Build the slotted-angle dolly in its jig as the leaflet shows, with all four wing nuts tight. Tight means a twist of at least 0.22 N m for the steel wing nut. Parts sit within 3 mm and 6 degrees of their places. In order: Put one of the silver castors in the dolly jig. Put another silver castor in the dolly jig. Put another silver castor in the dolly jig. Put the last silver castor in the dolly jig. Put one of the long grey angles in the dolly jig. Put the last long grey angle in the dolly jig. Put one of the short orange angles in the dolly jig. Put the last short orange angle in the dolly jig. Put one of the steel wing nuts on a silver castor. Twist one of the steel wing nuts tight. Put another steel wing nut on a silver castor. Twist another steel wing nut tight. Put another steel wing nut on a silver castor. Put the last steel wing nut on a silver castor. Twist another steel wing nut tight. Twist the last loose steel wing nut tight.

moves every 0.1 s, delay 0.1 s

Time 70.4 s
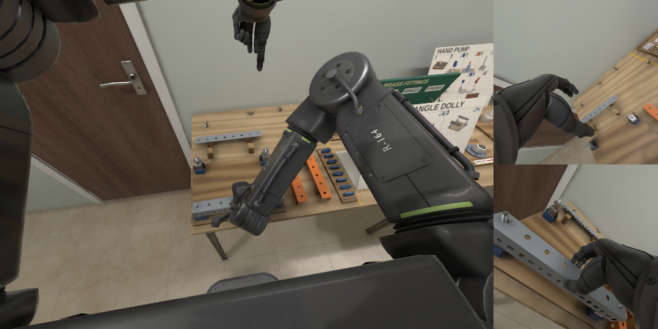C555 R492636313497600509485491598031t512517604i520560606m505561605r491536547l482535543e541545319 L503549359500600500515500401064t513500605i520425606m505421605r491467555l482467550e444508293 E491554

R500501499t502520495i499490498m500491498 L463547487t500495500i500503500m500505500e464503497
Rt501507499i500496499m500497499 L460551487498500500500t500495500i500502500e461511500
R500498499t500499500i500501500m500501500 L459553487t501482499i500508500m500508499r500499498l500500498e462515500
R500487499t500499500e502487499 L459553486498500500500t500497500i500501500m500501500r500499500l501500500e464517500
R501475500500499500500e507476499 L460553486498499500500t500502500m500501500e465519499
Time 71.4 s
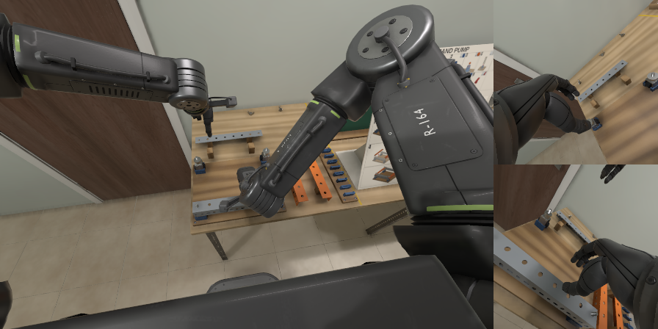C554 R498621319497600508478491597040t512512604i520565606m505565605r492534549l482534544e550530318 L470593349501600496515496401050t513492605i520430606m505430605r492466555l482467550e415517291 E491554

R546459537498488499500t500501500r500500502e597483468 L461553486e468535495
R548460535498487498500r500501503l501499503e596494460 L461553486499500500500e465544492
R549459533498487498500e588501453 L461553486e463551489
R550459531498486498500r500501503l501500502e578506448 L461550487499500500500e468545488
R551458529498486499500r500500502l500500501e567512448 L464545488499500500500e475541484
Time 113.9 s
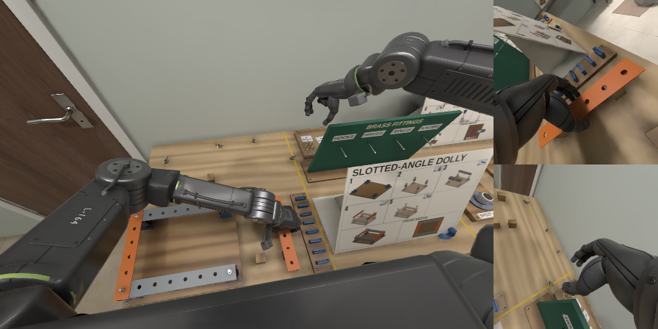C554 R547582349500600500437500578040t512513604i520566606m505566605r492534555l482532550e616535280 L527648293493600499401493485043t513488604i520433605m506433605r492466556l482467550e435583296 E491554

Lt500489500i500511500m500511500
Lt500498499i500501499m500500499
Lt501493498i499502499m499501498r500500498l500500498
Lt501488497i499504498m499503497l501500498
Lr500500497
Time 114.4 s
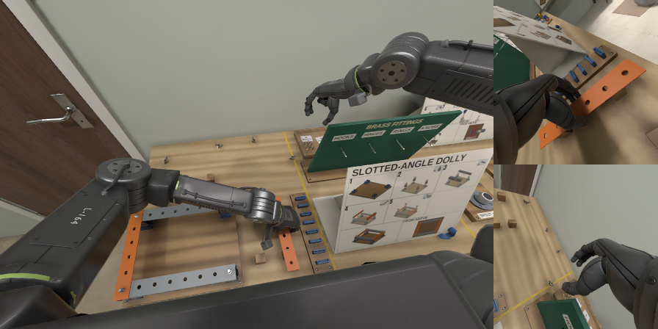C554 R547582349500600500437500578040t512513604i520566606m505566605r492534555l482532550e616535280 L527648293493600499401493485033t513484605i520438606m506438605r492466555l482467550e435583296 E491554

Lt501488498i499508499m500507499l501500498
Lm500507499r500500498
Lr500500498l500500498
Lr500500498l500500498
hold
Lr500500498l500499498
hold
L499499499t501481495i499510497m500509497r500499498
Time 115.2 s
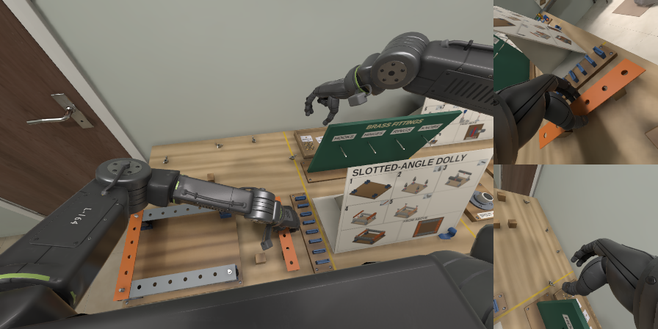C554 R547582349500600500437500578040t512513604i520566606m505566605r492534555l482532550e616535280 L527648293493600499401493485032t513483605i520439606m505438605r492467550l482466545e435583296 E491554

L499498499t502475493i499513497m500512496l500499499
L500496499t502475492i499513496l500499499
L502493499t502474492i499514497m499513496r500499499l500499499
L503492499
Lr500499499
L501497499
L500498499
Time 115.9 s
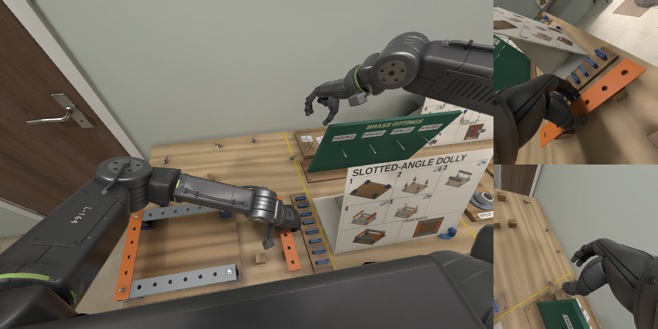C554 R547582349500600500437500578040t512513604i520566606m505566605r492534555l482532550e616535280 L528646293493600499401493485031t512482604i520439606m505439605r492465548l482465543e436582296 E491554

L500498499
hold
hold
hold
L499488499
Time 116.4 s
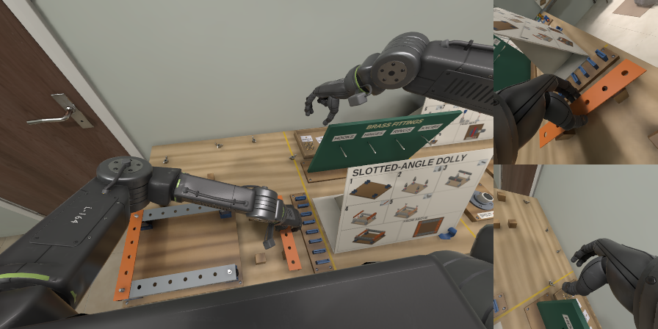C554 R547582349500600500437500578040t512513604i520566606m505566605r492534555l482532550e616535280 L529646293493600499401493485031t512482604i520439606m505439605r492465548l482465543e436582297 E491554

L499477499
L499465499
L498460499
L494459498
L486461497
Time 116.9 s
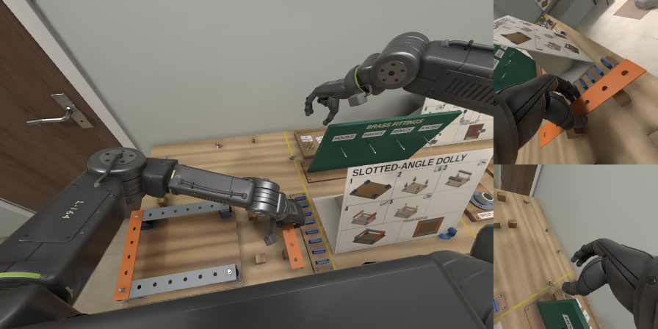C554 R547582349500600500437500578040t512513604i520566606m505566605r492534555l482532550e616535280 L528635293493600499401493485031t512482604i520439606m505439605r492465548l482465543e435577298 E491554

L471472494
L457483492e458485495
L445493490500500499500e446489487
L438498490e440490480
L436501489499499499500t504474492i498515496r499499499e437492473
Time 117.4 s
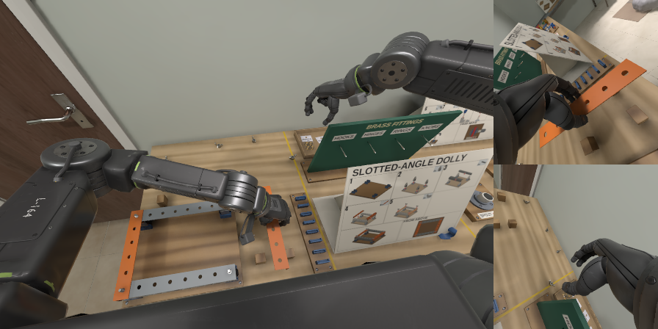C554 R547582349500600500437500578040t512513604i520566606m505566605r492534555l482532550e616535280 L513626291494600500401494485030t512482604i520439606m505439605r492465548l482465543e422570298 E491554

L437502489e439489469
L442502490e445489467
L449502491500500500500e454487468
L463507493e467492475
L476510495
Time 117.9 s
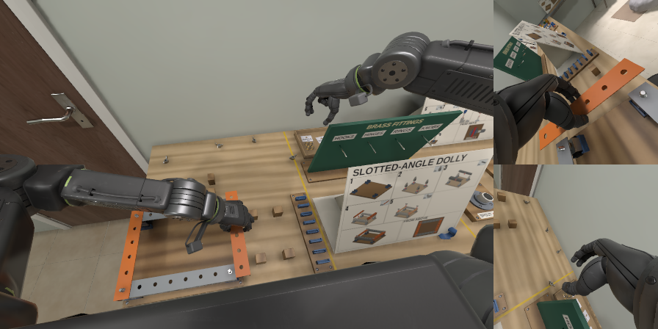C554 R547582349500600500437500578040t512513604i520566606m505566605r492534555l482532550e616535280 L490627288495600499401495484030t513482605i520439606m505439605r491464547l482465543e397566285 E491554

L488510497
L495505498
hold
hold
hold
hold
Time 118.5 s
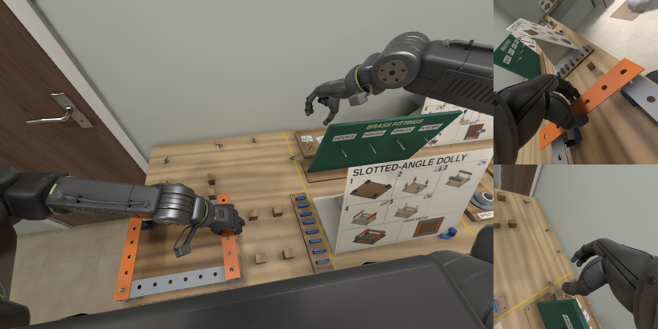C554 R547582349500600500437500578040t512513604i520566606m505566605r492534555l482532550e616535280 L485630287495600499401495484030t513482605i520439606m505439605r491464547l482465543e392566281 E491554

Lt501474491
hold
hold
L499501499
L498503499
L497505498500501500500
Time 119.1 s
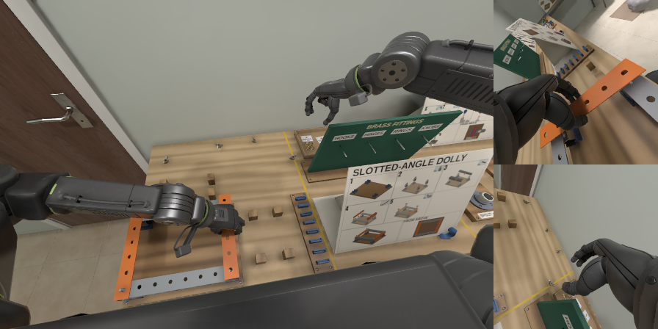C554 R547582349500600500437500578040t512513604i520566606m505566605r492534555l482532550e616535280 L485630287495600499401495484030t512482604i520439606m505439606r491464547l482465543e392566281 E491554

L496506498
hold
hold
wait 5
L500499499501500499500
L500500499502500499500
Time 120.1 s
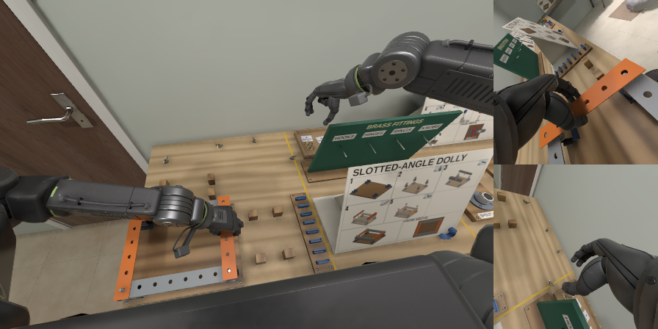C554 R547582349500600500437500578040t512513604i520566606m505566605r492534555l482532550e616535280 L484632287495600499401495485030t512482604i520439606m505439606r491464547l482465543e392567280 E491554

L500501499
L500502498
L499504498
L499505498
L499504499
